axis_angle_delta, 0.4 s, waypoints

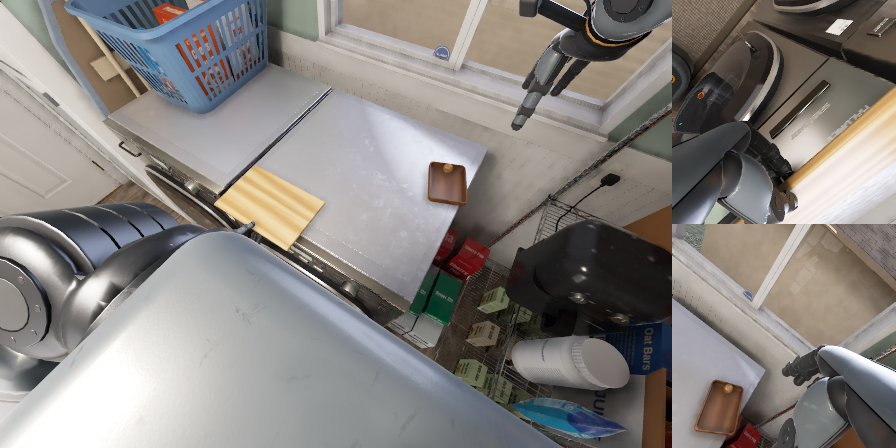R 603 -48 399, 0 0 -100, 100 0 0, 96, tips 17 -13 122, 29 106 123, 6 107 125, -18 107 121. L 257 428 6, 98 -13 14, -14 2 99, 6, tips 15 -34 123, 24 -57 125, 6 -58 125, -13 -57 122. Camera 105 12 671, 40 27 -88, 55 -84 -1

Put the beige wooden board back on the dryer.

right position: -0.1 0.0 0.0
left position: 0.0 0.0 0.1; rotation: -0.87 -0.47 0.18 0.3; gripper: 0.0; thumb: 0.0 0.1 0.0; index: 0.0 -0.1 0.0; middle: 0.0 -0.1 0.0; ring: 0.0 -0.1 0.0
